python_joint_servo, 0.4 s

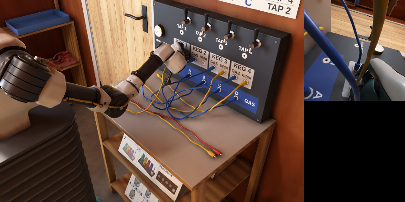R joints 49 -4 67 47 -47 -114, 777 -92 159, 93 -2 -37, 9 98 17, 2, tips 17 34 106, 19 57 108, 6 45 63, -10 43 56, -22 42 51. Torso joints 296. Base. Camera -162 -850 754, 56 59 -58, 71 -70 -4
arm.servo_j([0.847, -0.062, 1.172, 0.813, -0.821, -1.998])
arm.gripper.move(0.002)
arm.move_thumb(0.017, 0.034, 0.106)
arm.move_index(0.019, 0.057, 0.108)
arm.move_middle(0.006, 0.045, 0.063)
arm.move_ring(-0.010, 0.043, 0.056)
arm.move_little(-0.022, 0.042, 0.051)
torso.move(0.296)
base.move(0.000, 0.000, 0.000)

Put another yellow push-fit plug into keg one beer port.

arm.servo_j([0.815, -0.065, 1.284, 0.761, -0.880, -1.921])
arm.gripper.move(0.016)
arm.move_thumb(0.016, 0.023, 0.106)
arm.move_index(0.016, 0.070, 0.108)
arm.move_middle(0.006, 0.044, 0.068)
arm.move_ring(-0.010, 0.041, 0.059)
arm.move_little(-0.021, 0.040, 0.055)
